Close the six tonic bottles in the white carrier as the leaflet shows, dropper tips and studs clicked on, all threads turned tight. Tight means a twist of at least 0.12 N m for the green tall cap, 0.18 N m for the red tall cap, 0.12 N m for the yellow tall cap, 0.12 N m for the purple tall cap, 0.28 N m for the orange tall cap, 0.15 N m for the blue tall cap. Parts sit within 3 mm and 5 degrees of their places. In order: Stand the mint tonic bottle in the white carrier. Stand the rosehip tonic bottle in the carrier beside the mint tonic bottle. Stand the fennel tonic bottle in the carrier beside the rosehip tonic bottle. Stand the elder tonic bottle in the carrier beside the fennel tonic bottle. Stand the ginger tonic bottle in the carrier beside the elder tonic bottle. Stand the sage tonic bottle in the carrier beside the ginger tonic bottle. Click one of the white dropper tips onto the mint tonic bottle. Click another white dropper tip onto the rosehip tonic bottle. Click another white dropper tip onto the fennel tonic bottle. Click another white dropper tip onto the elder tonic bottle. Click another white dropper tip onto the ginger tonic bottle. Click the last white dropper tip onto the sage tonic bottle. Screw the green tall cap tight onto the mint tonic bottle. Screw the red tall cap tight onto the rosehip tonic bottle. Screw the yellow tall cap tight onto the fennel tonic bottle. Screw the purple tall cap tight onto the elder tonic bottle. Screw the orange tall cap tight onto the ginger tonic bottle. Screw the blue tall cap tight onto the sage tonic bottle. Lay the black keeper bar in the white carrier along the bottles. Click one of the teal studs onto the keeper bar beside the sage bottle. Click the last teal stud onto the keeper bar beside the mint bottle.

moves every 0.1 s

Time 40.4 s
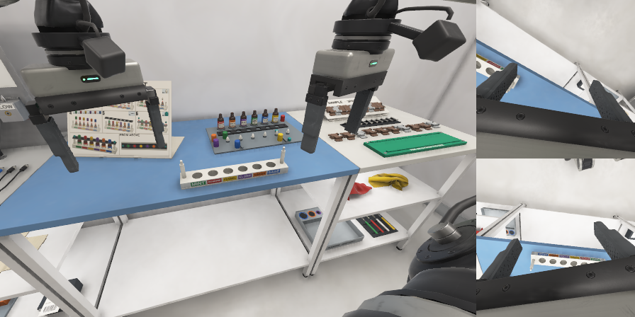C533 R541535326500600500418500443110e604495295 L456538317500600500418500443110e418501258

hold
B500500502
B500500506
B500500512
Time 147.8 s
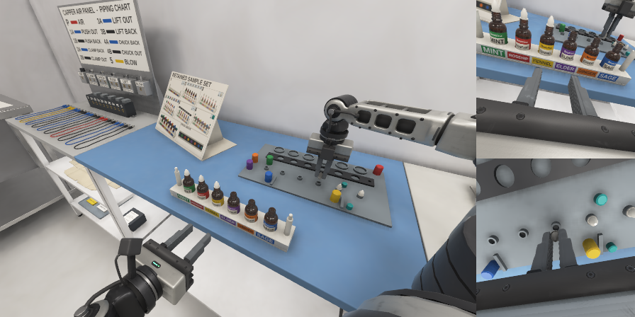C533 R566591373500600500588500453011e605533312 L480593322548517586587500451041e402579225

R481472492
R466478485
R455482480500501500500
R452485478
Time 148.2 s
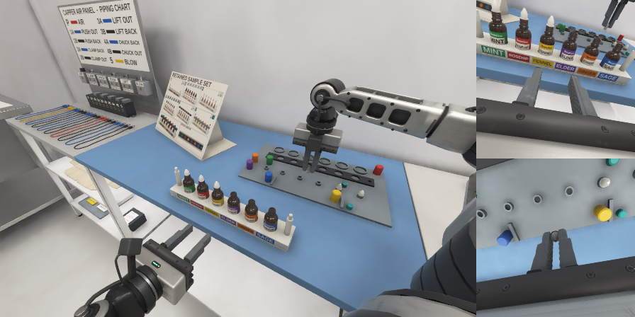C533 R551582366500600501588500452011e603533315 L480593322548517586587500451041e402579225

R451487478e484493516 Le500500500
R451487478
R451487478499501500500
R451489477499501500500
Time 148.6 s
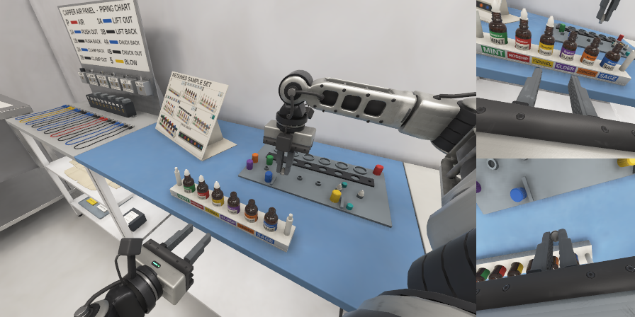C533 R529576356501600500587499451011e594530323 L480593322548517586587500451041e402579225

R450489478
R450490478500501501500
R452494478
R455498479500501500500e465491517
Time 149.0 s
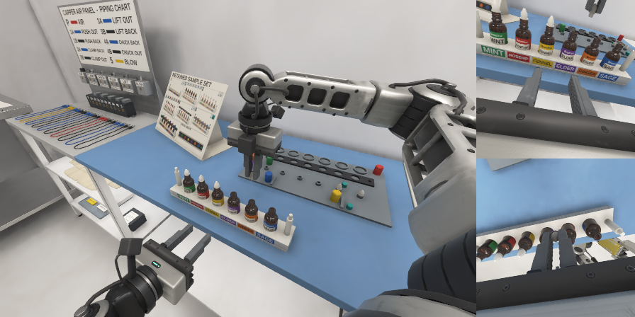C533 R508573347500600500587500450011e580527332 L480593322548517586587500451041e402579225

R463505483e470493513
R475513490
R488515495
R496509498
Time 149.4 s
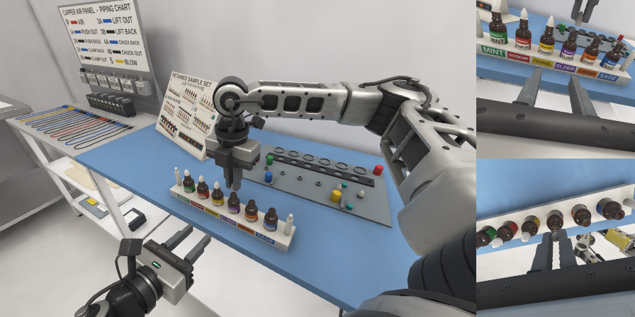C533 R499578342501600500587500450011e570526336 L480593322548517586587500451041e402580225

R500503500
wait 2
R500500500
hold
R500502500
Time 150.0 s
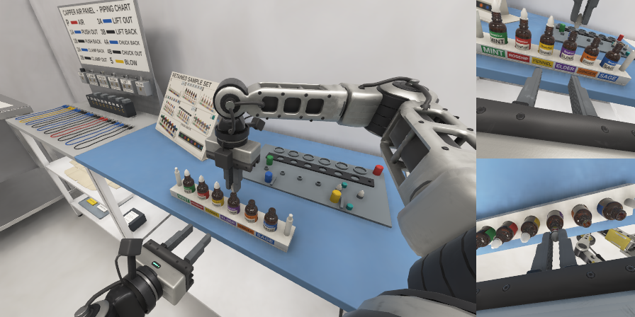C533 R499578342500600500587500450011e570526336 L480593322548517586587500451041e402580225

R499505500
R499508500
R500508500
R500509500
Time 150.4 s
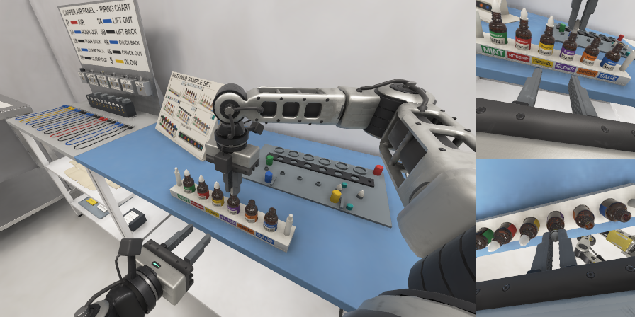C533 R499581342500600500587500450011e570527336 L480593322548517586587500451041e402580225

R500511500
R500512500
R501516500
R501518500
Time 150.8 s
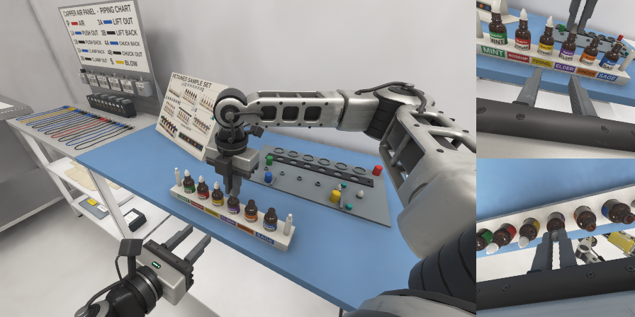C533 R498582343500600501586501450011e570528337 L480593323548517586587500451041e402580226

hold
R501513500
R501507500
R501502500
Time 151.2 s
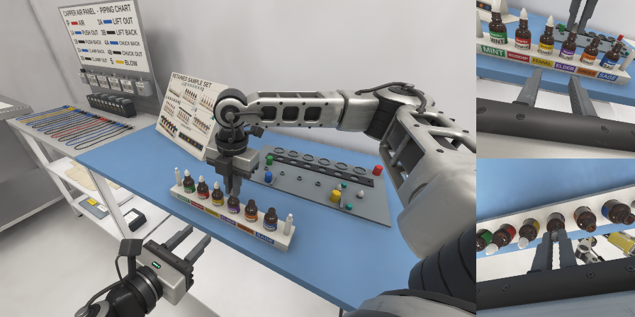C533 R499582343500600501587500450011e570528336 L480593323548517586587500451041e402580225

R500497500499500500500
R500495500
hold
hold
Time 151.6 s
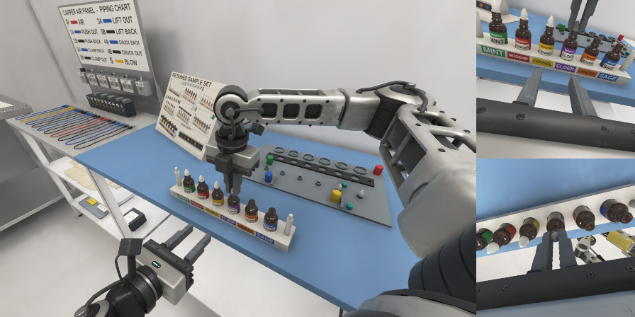C533 R499581343500600500587500450011e570528336 L480593322548517586587500451041e402579225

hold
R500502500
R500504500
hold
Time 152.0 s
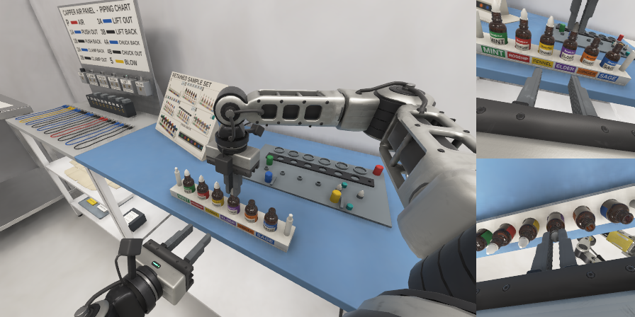C533 R499582343500600500587500450011e570528336 L480593322548517586587500451041e402579225

hold
hold
R500500499500500500513
hold
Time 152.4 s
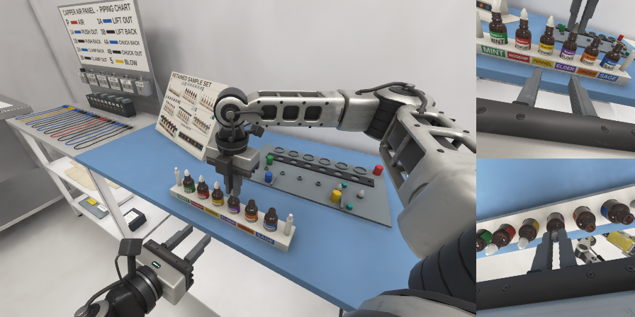C533 R499582342500600500587500450013e571528336 L480593322548517586587500451041e402579225

R500500500
hold
R500496500
R500490500
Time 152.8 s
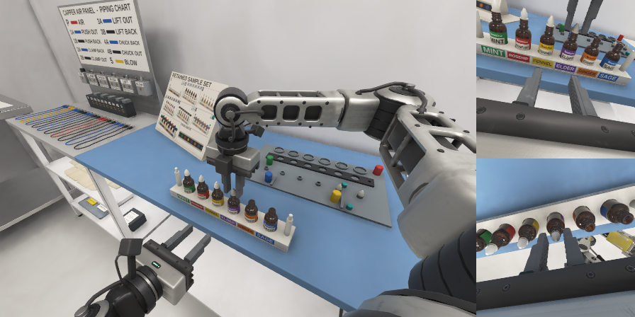C533 R499582342500600500587500450024e571528336 L480593322548517586587500451041e402580225

R507484502
R519481506
R534486510
R547495513
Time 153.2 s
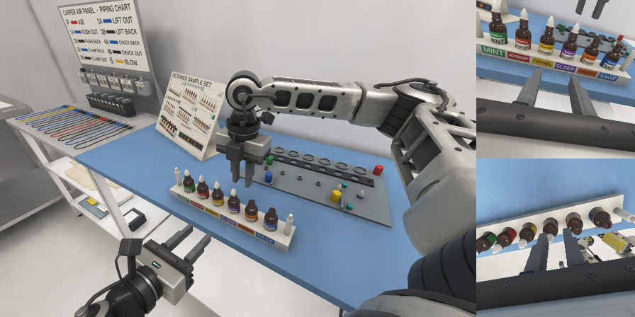C533 R507575345500600500587500450024e578527333 L480593322548517586587500451041e402580225

R554503515500499500500
R555507516
R555510516
R555511516500499499500
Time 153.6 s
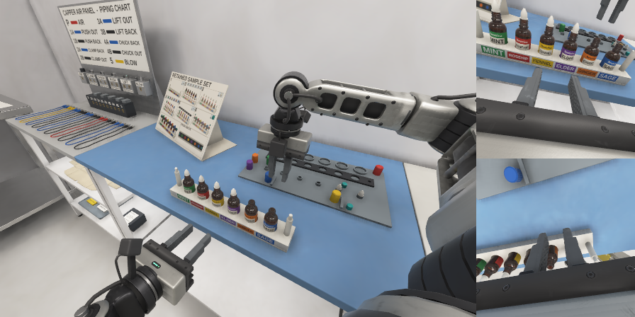C533 R530577352499600500587500451024e596530322 L480593322548517586587500451041e402580225

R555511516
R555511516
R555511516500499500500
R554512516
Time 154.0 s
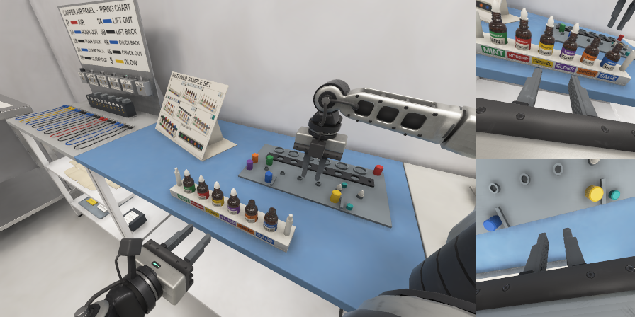C533 R555582359500600500588500452024e607533309 L480593322548517586587500451041e402579225

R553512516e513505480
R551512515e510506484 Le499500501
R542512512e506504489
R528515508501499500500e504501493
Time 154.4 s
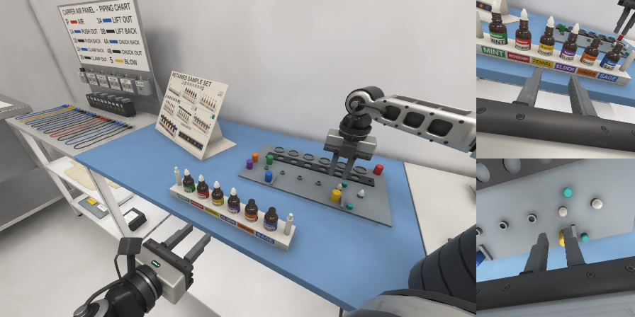C533 R576587365500600500588500452024e611534303 L480592322548517586587500451041e402579225

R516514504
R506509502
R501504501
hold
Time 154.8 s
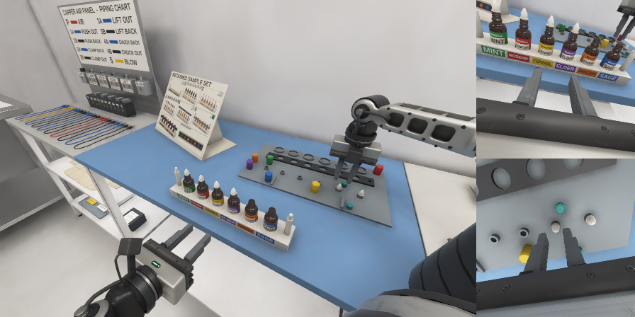C533 R580591367500600500588500453024e612534301 L480593322548517586587500451041e402579225

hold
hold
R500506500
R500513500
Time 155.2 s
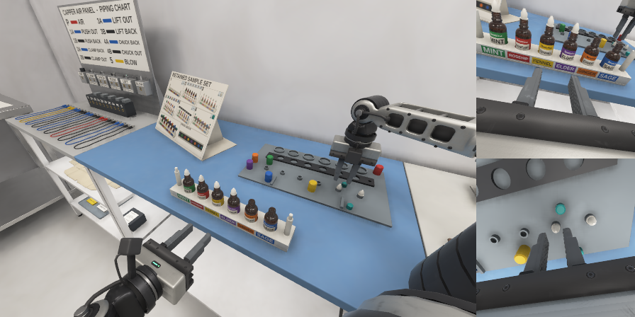C533 R580592367500600500588500453024e612534302 L480593322548517586587500451041e402579225

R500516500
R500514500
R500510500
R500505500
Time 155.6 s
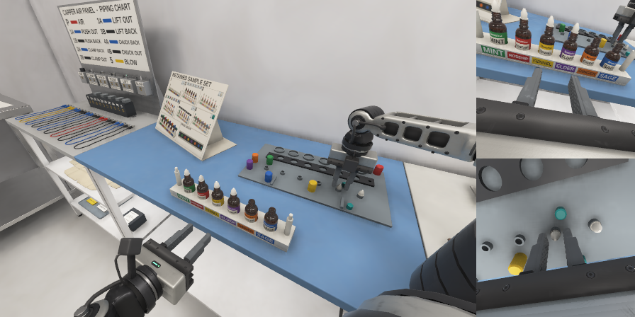C533 R580598366500600500588500453024e612534302 L480593322548517586587500451041e402579225

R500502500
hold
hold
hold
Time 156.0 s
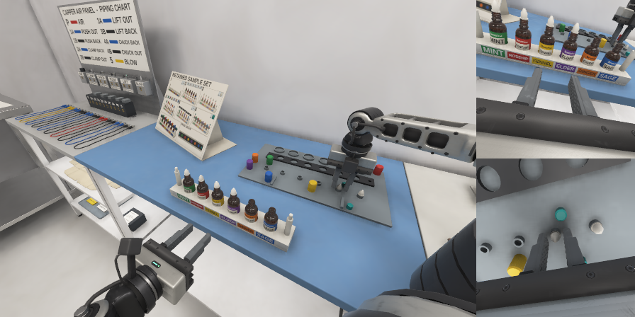C533 R580599366500600500588500453024e612534302 L480593322548517586587500451041e402579225

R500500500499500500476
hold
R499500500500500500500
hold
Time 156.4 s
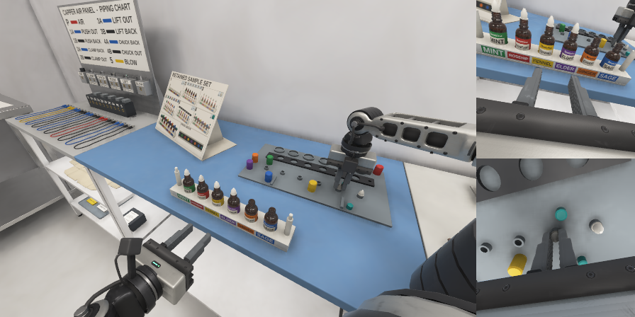C533 R580599366500600500588500453011e611534302 L480593322548517586587500451041e402579225

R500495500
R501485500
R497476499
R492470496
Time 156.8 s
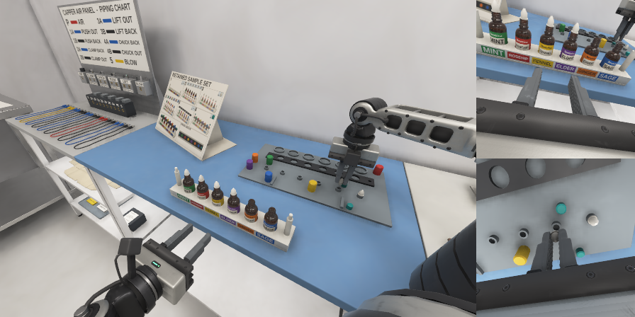C533 R579591366500600500588500453011e612534302 L480593322548517586587500451041e402579225

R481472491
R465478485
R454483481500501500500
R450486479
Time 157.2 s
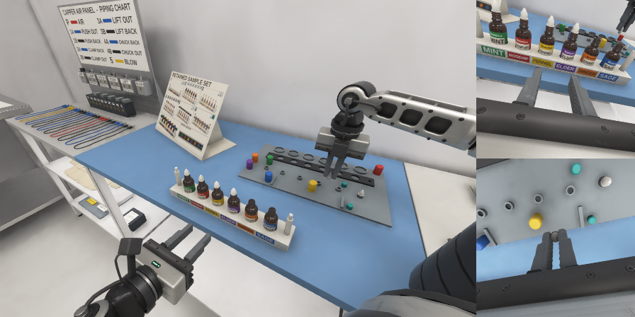C533 R564582359500600501588500452011e611533304 L480593322548517586587500451041e402579225

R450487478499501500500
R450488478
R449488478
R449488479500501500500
